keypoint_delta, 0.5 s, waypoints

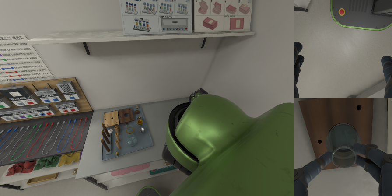R 456 737 718, 0 100 -2, 5 -2 -100, 32, tips 0 -25 145, 12 25 146, -12 24 146. L -184 874 -216, -9 99 9, 72 13 -68, 126, tips 0 75 145, 12 -74 147, -12 -74 147. Base. Head -47 41. Camera 1616, 0 65 76, 100 0 0

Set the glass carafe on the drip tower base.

R500502500499500518501499481t500490500i500511500m500510500 L500500500500500500500500500 B500500500
